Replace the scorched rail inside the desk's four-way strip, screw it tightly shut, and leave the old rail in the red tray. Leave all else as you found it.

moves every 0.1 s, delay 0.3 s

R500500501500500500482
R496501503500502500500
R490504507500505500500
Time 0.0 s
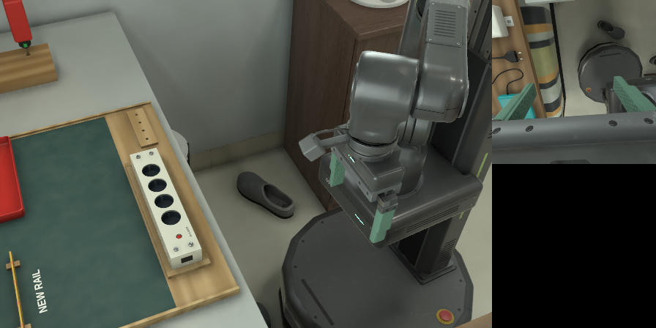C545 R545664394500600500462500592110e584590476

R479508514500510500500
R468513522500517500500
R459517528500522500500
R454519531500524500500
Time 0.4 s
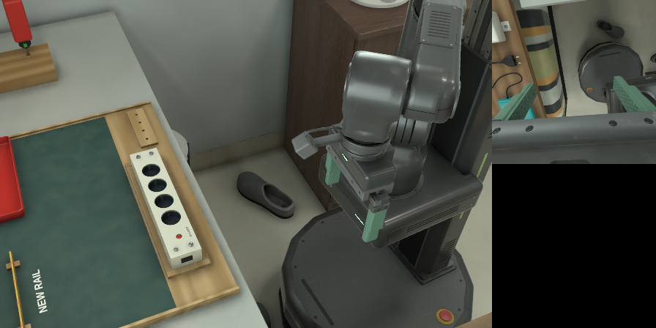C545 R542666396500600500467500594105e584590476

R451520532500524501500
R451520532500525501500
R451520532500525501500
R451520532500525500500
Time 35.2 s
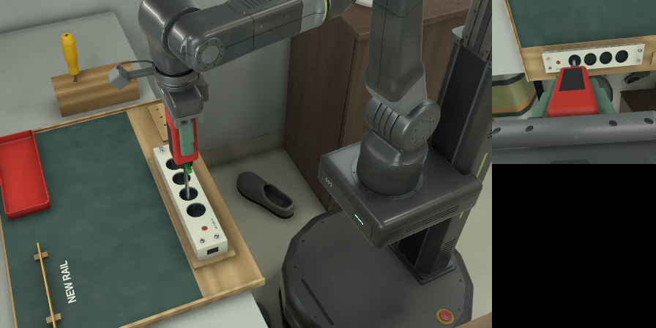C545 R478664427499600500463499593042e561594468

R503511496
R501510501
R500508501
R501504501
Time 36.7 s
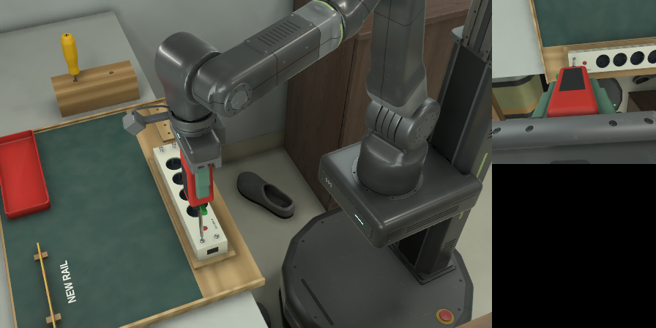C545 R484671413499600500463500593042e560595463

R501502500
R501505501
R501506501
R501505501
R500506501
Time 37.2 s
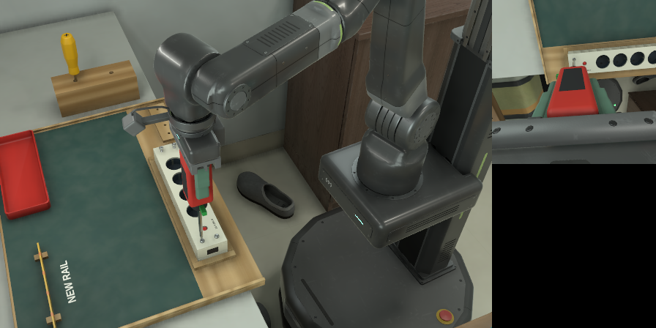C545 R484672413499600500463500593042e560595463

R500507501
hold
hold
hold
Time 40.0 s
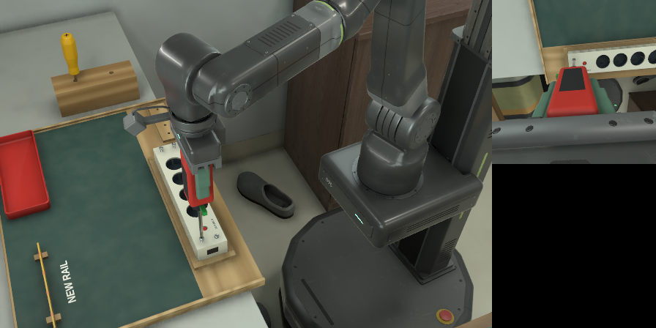C545 R484672413499600500463500593042e560595463

hold
hold
R500504501
R500499501
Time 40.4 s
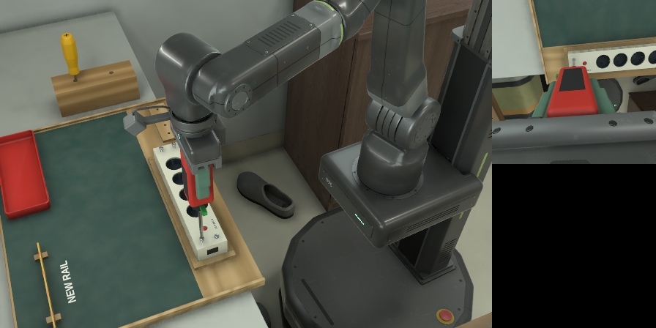C545 R484672413499600499463500593042e560595463

R501492501
R503486502
R510487505
R517494508
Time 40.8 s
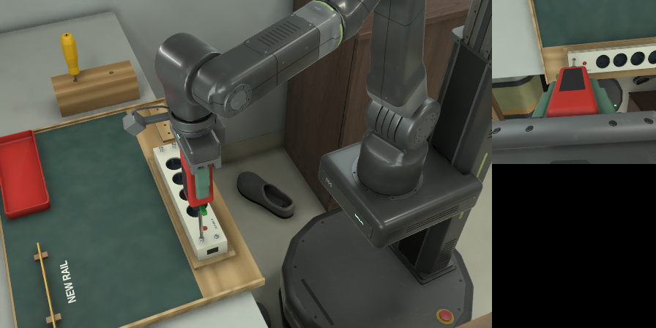C545 R484671413500600500463500593042e561595463

R516503507
R511510505
R505511503
R502508502
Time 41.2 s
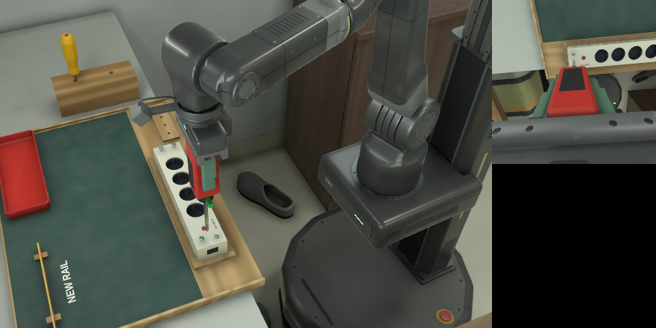C545 R488668415499600500463500593042e565593466

R501504500
R501501500
hold
hold
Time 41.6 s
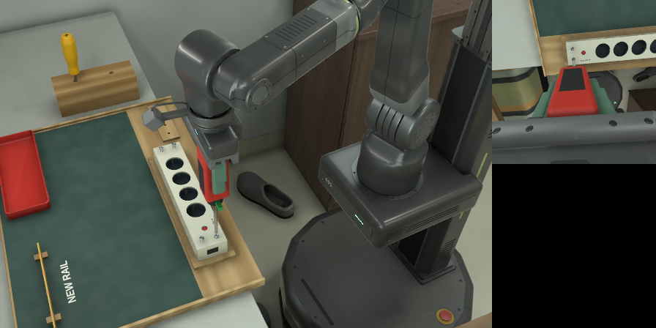C545 R490673416499600500463500593042e565593467

R501500501
R501503501
R500505501
R500507501
R500508501
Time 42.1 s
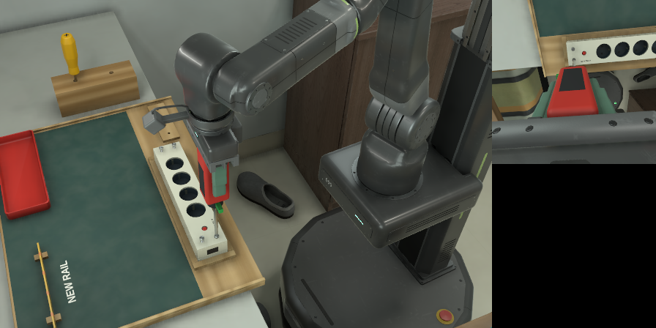C545 R490673416499600500463500593042e565593467

hold
hold
hold
hold
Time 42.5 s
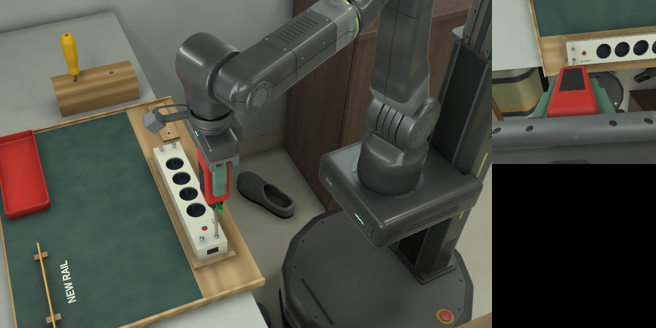C545 R490673416499600499463500593042e565593466

R500508500
hold
hold
hold
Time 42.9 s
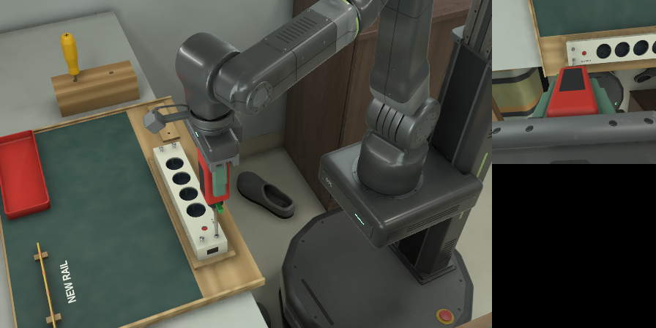C545 R490673416499600499463500593042e565593467

R500508501
hold
hold
R500508500
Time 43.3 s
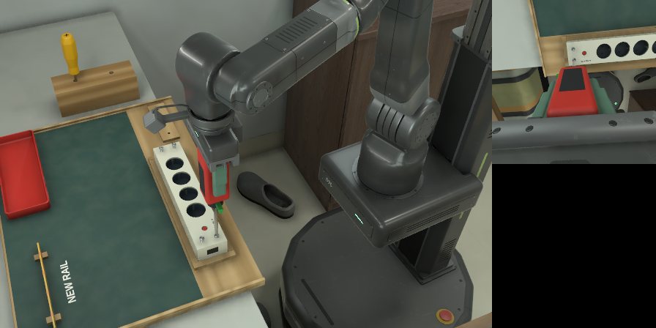C545 R490673416499600499463500593042e565593467

hold
R500508500
hold
hold
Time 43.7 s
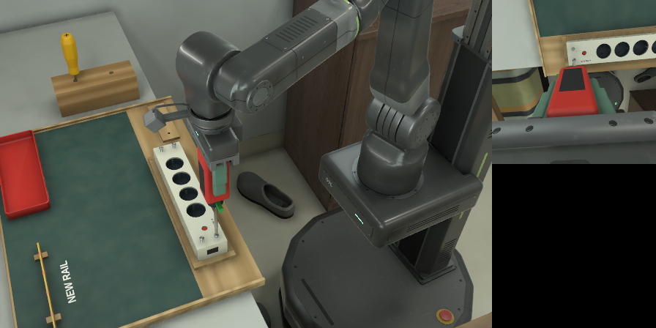C545 R490673416499600499463500593042e565593467

R500508501
hold
hold
R500508500
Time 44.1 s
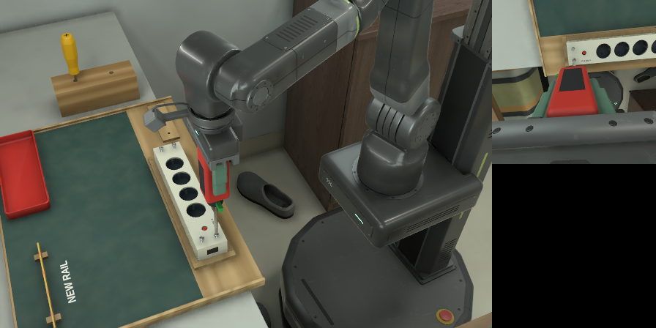C545 R490672416499600499463500593042e565593467

hold
hold
hold
hold
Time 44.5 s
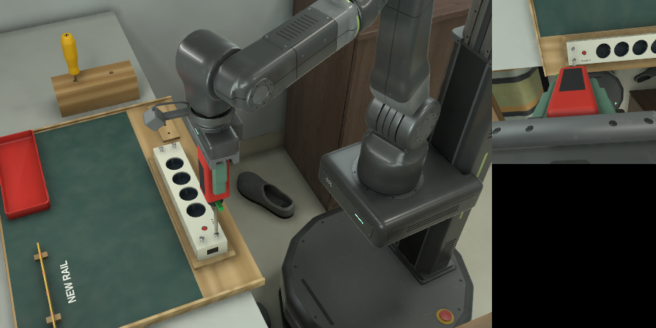C545 R490672416499600499463500593042e566593467

hold
hold
hold
hold
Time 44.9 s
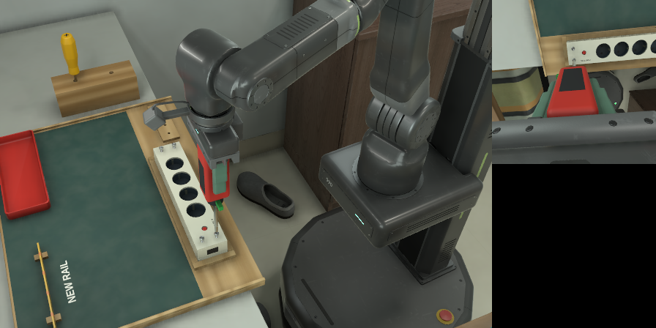C545 R490672416499600499463500593042e566593467

hold
R500510501
R500509501
hold
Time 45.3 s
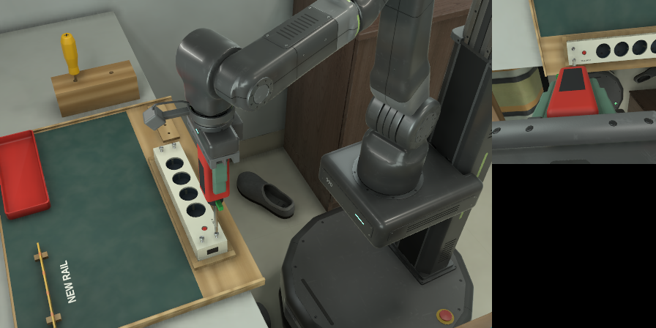C545 R490672416499600499463500593042e566593467

R500508500
hold
hold
hold
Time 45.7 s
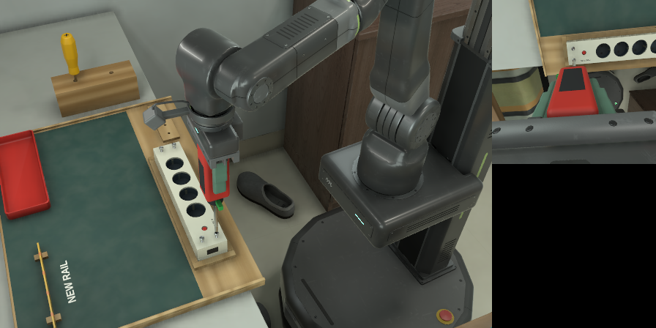C545 R490672416499600499463500593042e566593467

hold
hold
hold
hold
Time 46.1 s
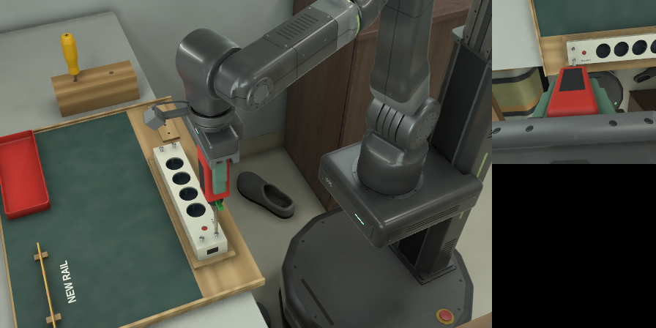C545 R490672416499600499463500593042e566593467

hold
R500502501
R500496501
R500489501
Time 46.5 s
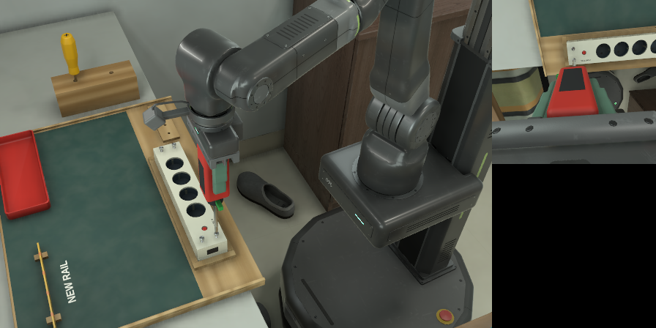C545 R490672416499600499463500593042e566593467

R499483503
R494484512
R487488523
R478492539500499500500
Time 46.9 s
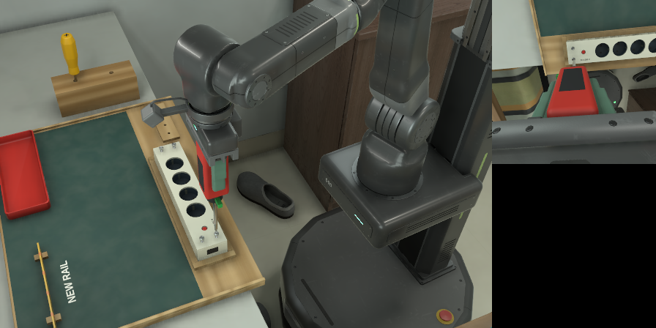C545 R490668416499600500463500593042e566593467

R470495551
R467496557
R466497558
R466497559500499501500
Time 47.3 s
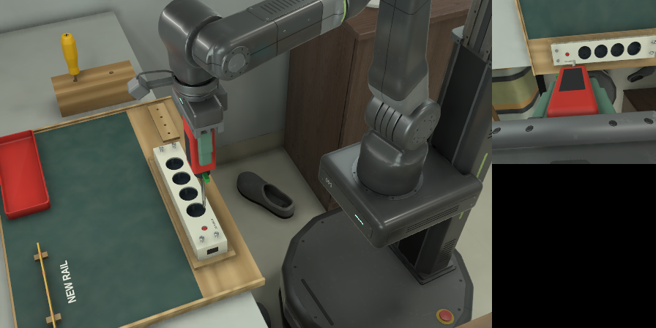C545 R481665432500600500462500592042e564593471

R466497559
R466496559501499500500
R466496558501499500500
R466496558
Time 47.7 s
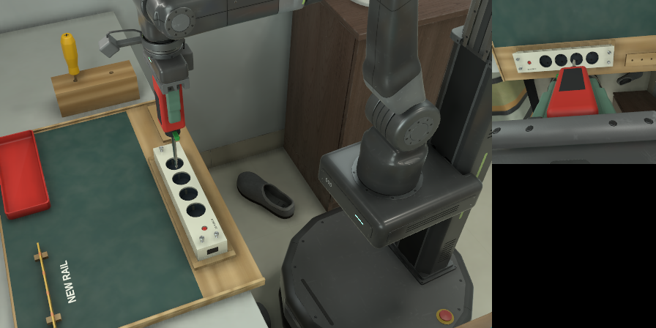C545 R466664457499600499461501592042e557594476

R466496559500499501500
R466497559
R466497558501499500500
R466496558501499500500
